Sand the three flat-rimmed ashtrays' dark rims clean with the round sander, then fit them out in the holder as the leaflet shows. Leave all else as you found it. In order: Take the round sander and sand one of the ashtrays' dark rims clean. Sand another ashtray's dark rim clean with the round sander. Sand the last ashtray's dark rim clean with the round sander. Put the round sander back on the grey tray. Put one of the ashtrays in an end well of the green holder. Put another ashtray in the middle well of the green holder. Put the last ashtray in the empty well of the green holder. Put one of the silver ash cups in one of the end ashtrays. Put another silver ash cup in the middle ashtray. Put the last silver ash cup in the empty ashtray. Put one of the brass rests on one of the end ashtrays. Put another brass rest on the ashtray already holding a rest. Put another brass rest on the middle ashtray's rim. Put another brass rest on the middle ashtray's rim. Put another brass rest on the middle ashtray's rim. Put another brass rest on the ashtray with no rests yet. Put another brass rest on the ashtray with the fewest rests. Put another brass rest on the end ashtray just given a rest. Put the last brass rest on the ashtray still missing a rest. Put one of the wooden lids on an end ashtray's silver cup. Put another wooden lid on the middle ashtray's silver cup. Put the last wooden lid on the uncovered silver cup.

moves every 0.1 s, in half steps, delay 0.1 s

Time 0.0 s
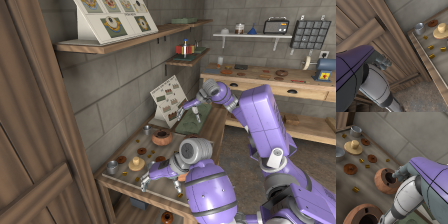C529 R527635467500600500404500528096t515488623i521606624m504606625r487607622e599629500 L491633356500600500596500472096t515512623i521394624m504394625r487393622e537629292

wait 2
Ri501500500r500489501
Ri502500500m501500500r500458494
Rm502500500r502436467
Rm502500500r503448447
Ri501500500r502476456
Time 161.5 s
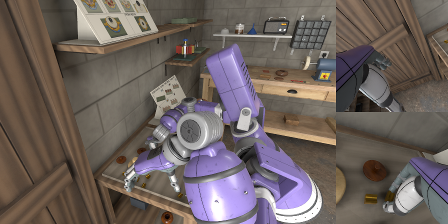C529 R474683459500600500456500590011t515528624i516565625m506543574r490540566e532629495 L487598330500600500597500476096t515512623i521394624m504394625r487393622e533607281

Rt500501500i500499500m500501500r500500501
Rt500502500i500498500m500500501r500500501
Rt501506499i501494499m500500499r500501499
Rt501510497i502490497m500500497r500500497
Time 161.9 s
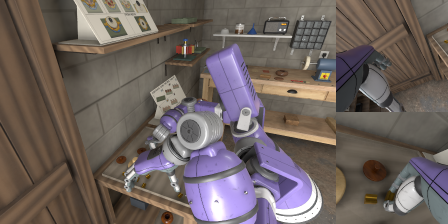C529 R474683459500600500456500590009t515530624i515563625m506544573r490540566e532629495 L487598330500600500597500476096t515512623i521394624m504394625r487393622e533607281

Rr500500497
Rt501511497i501489497m500500497r500500497
Ri501490497m500500497r500500497
Rm500500497
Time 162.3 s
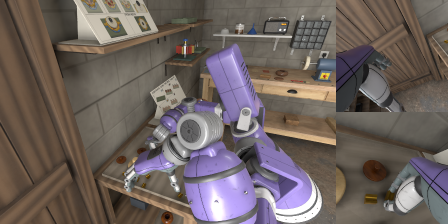C529 R474683459500600500456500590007t515531624i516562625m506544570r490540562e532629495 L487598330500600500597500476096t515512623i521394624m504394625r487393622e533607281

Rm500500497r500501497
R500498500
R500482500m500500497r500501497e499478501
R501468501500502500500e497460503
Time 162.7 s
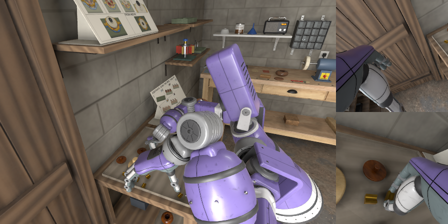C529 R474683459500600500456500590007t515531624i516562625m506544567r490541559e532629495 L487598330500600500597500476096t515512623i521394624m504394625r487393622e533607281

R505468506e502458509
R513476515500504500500m500501498r500501499e509468513
R533476543500510500500e529456533
R553472571499516499500e551452548
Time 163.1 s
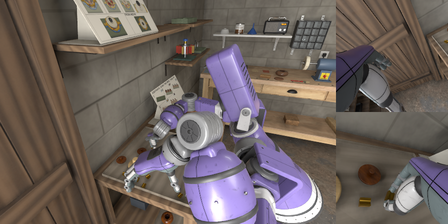C529 R475677460499600500457500590007t515531624i516562625m506544564r490542557e532621497 L487599330500600500597500476096t515512623i521394624m504394625r487393622e533607281

R565468584499520499500
R567468585500520500500
R569472586501520499500
R566468586501520499500
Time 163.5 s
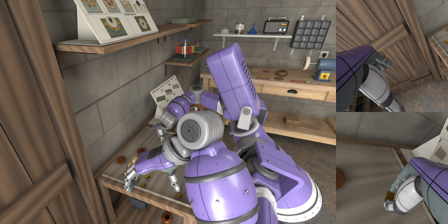C529 R488671476499600499469500595008t515531624i516562625m506545563r490543556e546615508 L487599330500600500597500476096t515512623i521394624m504394625r487393622e533607281

R567468587500522497500
R567470585499522499500
R566468586500520500500
R567468587501520499500
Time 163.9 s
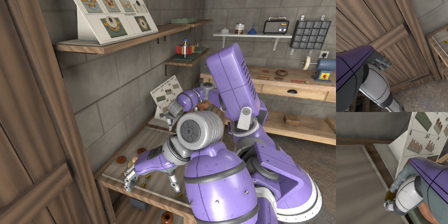C529 R502665494500600499484501599008t515531624i516562625m506545563r490543556e564614518 L487598330500600500597500476096t515512623i521394624m504394625r487393622e533607281

R566468586501520499500
R567470587501522499500
R567478585501522499500
R569488586501520499500
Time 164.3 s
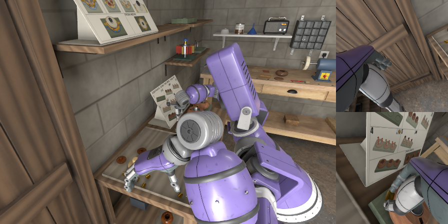C529 R516658513500600500499500600008t515531624i516562625m506545563r490543556e583614522 L487598330500600500597500476096t515512623i521394624m504394625r487393622e533607281

R569496589500520500500
R570502590500522500500
R570504590500522500500e569516490
R570504590501522499500e563518489
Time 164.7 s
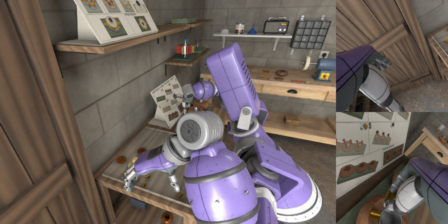C529 R531657531500600499514501599008t515531624i516562625m506545563r490543556e601617522 L487598330500600500597500476096t515512623i521394624m504394625r487393622e533607281

R567504587501522499500e553518487 Le493504501
R569504589500522500500
R570506590501520501500
R567506585501520499500
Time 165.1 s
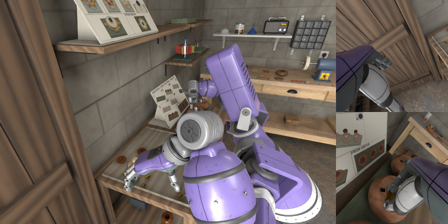C529 R545657550500600499530501595008t515531624i516562625m506545563r490543556e612620519 L487598330500600500597500476096t515512623i521394624m504394625r487393622e532608282

R552504564501516499500
R530506540503510500500
R516508521
R505508509
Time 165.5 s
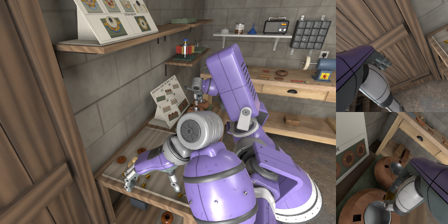C529 R557659564500600499541501591008t515531624i516562625m506545563r490543556e618621518 L487598330500600500597500476096t515512623i521394624m504394625r487393622e532608282

R503506503500502500500
hold
R499500499500500500500
hold
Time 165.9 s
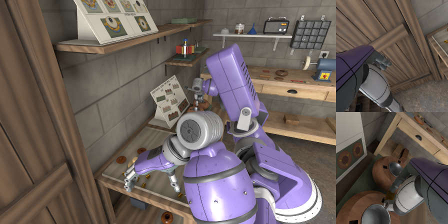C529 R558660566500600500542500591008t515531624i516562625m506545563r490543556e618621518 L487598330500600500597500476096t515512623i521394624m504394625r487393622e532608282

hold
hold
R500508500503500497500
R499516499506500497500
R499516499
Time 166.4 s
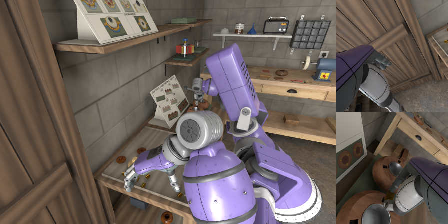C529 R557660565500600500542500591008t515531624i516562625m506545563r490543556e618621518 L487598330500600500597500476096t515512623i521394624m504394625r487393622e532608282

R501512499501500499500
R501508499
R500506500
hold
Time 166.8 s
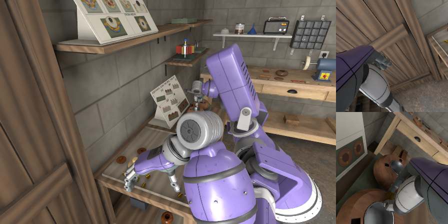C529 R558663565502600503542497591008t515531624i516562625m506545563r490543556e618621517 L487598330500600500597500476096t515512623i521394624m504394625r487393622e532608282

hold
R500500500
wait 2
R500502500
R500504500t501508498i501492498
R500504500t500503499i500497499
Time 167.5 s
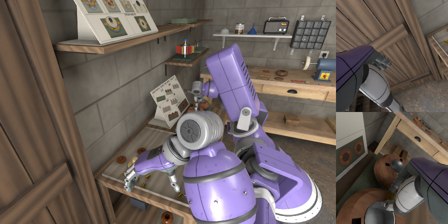C529 R557664565502600502542497591008t515531624i516562625m506545563r490543556e618621517 L487598330500600500597500476096t515512623i521394624m504394625r487393622e532608282

Rt500499500i500501500
Rt500499500i500501500
Rt500498500i500502500
Rt500497500i500502500
Rt500495500i500505500m500500502r500499501
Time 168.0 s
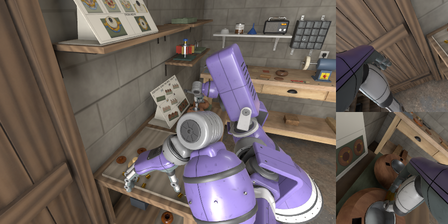C529 R557664565502600502542497591011t515529624i516564625m506545563r490543556e618621517 L487598330500600500597500476096t515512623i521394624m504394625r487393622e532608282

Rt500495500m500499506r500499505
Rr500498506
Ri499501500m500500506r500498506
Rm500500505r500499505
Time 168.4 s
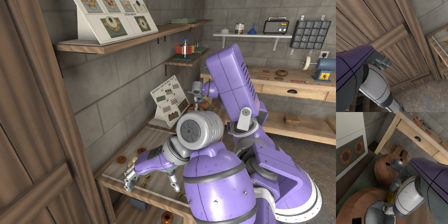C529 R557664565502600502542497591017t515525624i516569625m506544567r490541559e618621517 L487598330500600500597500476096t515512623i521394624m504394625r487393622e532608282

Rm500500505
Rr500500502
Rr500500501
Rr500500501
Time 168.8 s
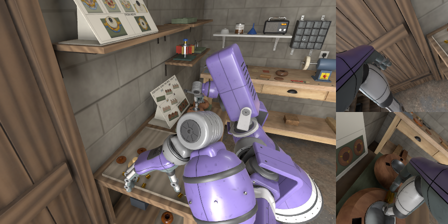C529 R557664565502600502542497591018t515524624i515569625m506543574r490540565e618621517 L487598330500600500597500476096t515512623i521394624m504394625r487393622e532608282

R500498500
R500482500
R499466499t500501501i500498500
R495468494t500501500i500497499
R490480485500496500500t501506499i501493498m500500499r500500498
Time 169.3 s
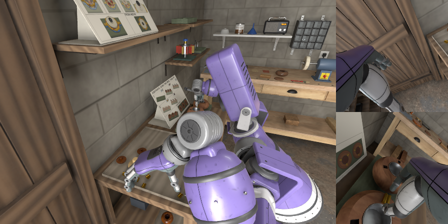C529 R557660565501600503542497591018t515524624i515569625m506544574r490540566e618621518 L487598330500600500597500476096t515512623i521394624m504394625r487393622e532608282

R471488462500486500500t500501500i500499500m500500501r500501500
R451492436500478500500t500504500i500497500m499500500e487502504
R438496419500474500500t500506499i501494499m500500497r500500498e475502509 Le506498497
R433498413500472500500t499500500i499500500m500500501r500499500
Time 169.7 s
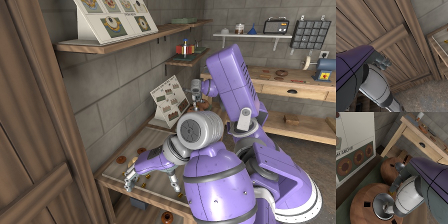C529 R550657555501600503531497595012t515527624i515565625m506543574r490541566e616620518 L487599330500600500597500476096t515512623i521394624m504394625r487393622e532608282

R431498411497470500500i499503501
R430500410497470500500t500496501m500500502r500500502
R431500411497470500500
R433500413497470500500i500501500
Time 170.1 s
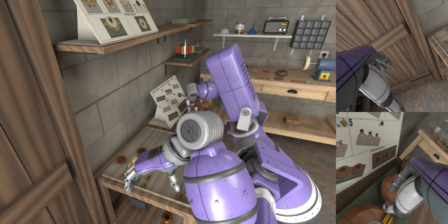C529 R535657536501600503510497599013t515527624i515567626m506543574r490540566e608619521 L487598330500600500597500476096t515512623i521394624m504394625r487393622e533607281

R434502411499470501500
R433504410499470501500
R431508411497470500500e423482504
R431514411497470500500e419480500 Le500500500
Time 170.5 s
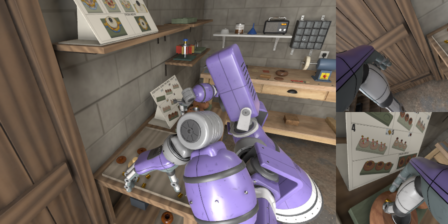C529 R521658518500600502488498599014t515526624i515567625m506543574r490540566e595617522 L487598330500600500597500476096t515512623i521394624m504394625r487393622e533607281

R431518411499472501500
R434518414500472500500
R433516413500470500500
R434518414497470500500e415490480
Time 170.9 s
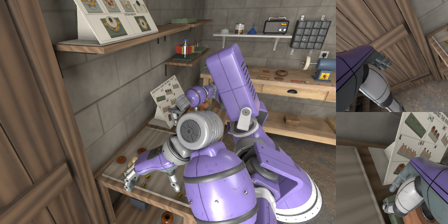C529 R507661499500600502467498595014t515526624i515567625m506543574r490540566e577614521 L487598330500600500597500476096t515512623i521394624m504394625r487393622e533607281

R433518413497470500500
R434518414499472501500
R433518413499472501500
R433520413499470501500
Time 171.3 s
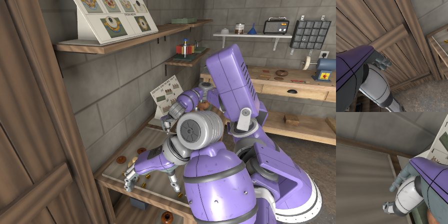C529 R493665481500600501448499586014t515526624i515567625m506543574r490540566e558613516 L487598330500600500597500476096t515512623i521394624m504394625r487393622e532607282

R433520413499470501500e426504456
R436520413499472501500e431500452 Le501500499
R437518417499472501500
R441516422499474501500
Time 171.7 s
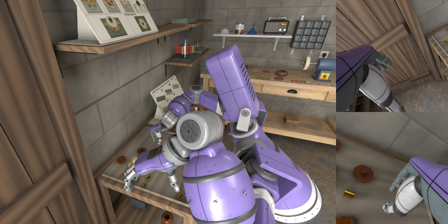C529 R479669462500600500431500573014t515526624i515567625m506543574r490540566e542614506 L487598330500600500597500476096t515512623i521394624m504394625r487393622e532608282

R454518439500480500500
R466512456500484500500
R482506476
R495502494
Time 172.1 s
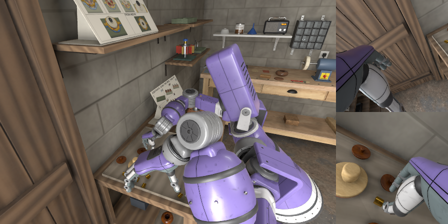C529 R470672451501600500423500563014t515526624i515567625m506543574r490540566e532616497 L487599330500600500597500476096t515512623i521394624m504394625r487393622e533607281

R499500501499500501500
hold
R501504501
R501524501e500506500
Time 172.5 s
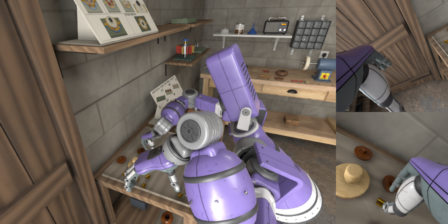C529 R469672450500600500422500562014t515526624i515567625m506543574r490540566e532616496 L487598330500600500597500476096t515512623i521394624m504394625r487393622e533607281

R500542500e497514497
R500544500
R500534500t500503500i500497500
R500526500t500504499i500496499r500500499
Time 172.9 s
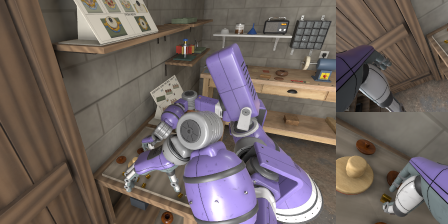C529 R469680450500600500422500562014t515526624i515567625m506543574r490540566e531619496 L487598330500600500597500476096t515512623i521394624m504394625r487393622e533607281

R499516499t500502500i500498500r500499500
Rt500503499i500497499r500500499
R500502500t500506499i501494499m500500498r500500498
Rt500503500i500497500m500500501r500501500
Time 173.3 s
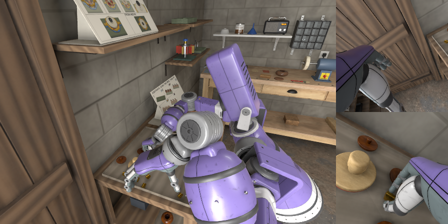C529 R469683450500600500422500562009t515530624i515564625m506543574r490540566e531621496 L487598330500600500597500476096t515512623i521394624m504394625r487393622e533607281

Ri500498501m500500501r500500501
Rt500498501i500502501
Rt500504499i501495499m500500499r500500499
Rt501510498i502490497m500500497r500500497
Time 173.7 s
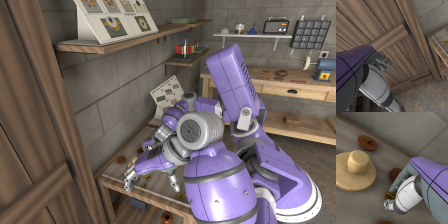C529 R469683450500600500422500562006t515532624i516562626m506543574r490540566e531621496 L487598330500600500597500476096t515512623i521394624m504394625r487393622e533607281

Rt501511497i502489496
Rt501510497i501490497m500500497r500500497
Rm500500497r500500497
Rm500500497
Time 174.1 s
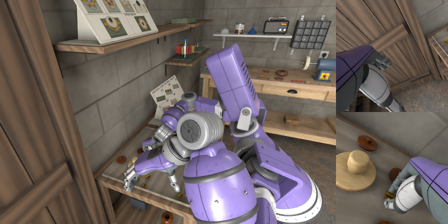C529 R469683450500600500422500562003t515534624i517559625m506543571r490540563e531621496 L487598330500600500597500476096t515512623i521394624m504394625r487393622e533607281

Rm500500497r500500497
Rm500500497
R500498500m500500497r500501497
R500482500
R501468501m500500497r500501498
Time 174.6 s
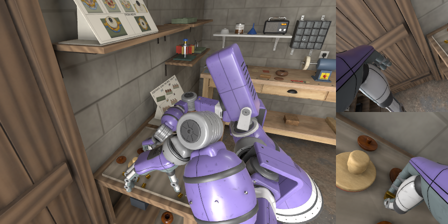C529 R469683450500600500422500562003t516534624i516559625m507544567r490541559e531621496 L487598330500600500597500476096t515512623i521394624m504394625r487393622e533607281

R505468506
R510478515500504500500
R527478540500510500500m500501499r500501499e527482527
R546476566500514500500e548480545
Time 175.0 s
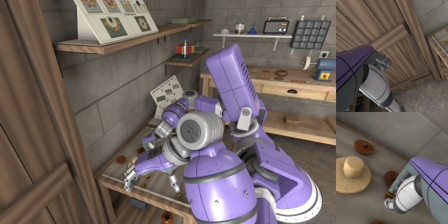C529 R470677451500600500422500563003t516534624i516559625m507544564r490542557e533618497 L487598330500600500597500476096t515512623i521394624m504394625r487393622e533607281

R558472583500518500500
R560474586500518500500
R559476584499518499500
R559476587500520497500
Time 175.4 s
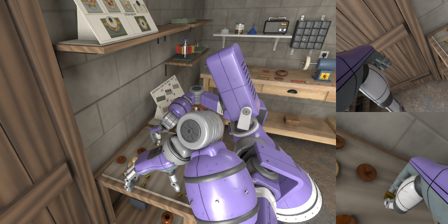C529 R481672467499600500430500572003t516534624i516559625m507545563r490543556e545615508 L487598330500600500597500476096t515512623i521394624m504394625r487393622e533607281

R560476586501520499500e583486542
R560476586501518499500 Le500502500
R559476584500518500500
R559476584499520499500
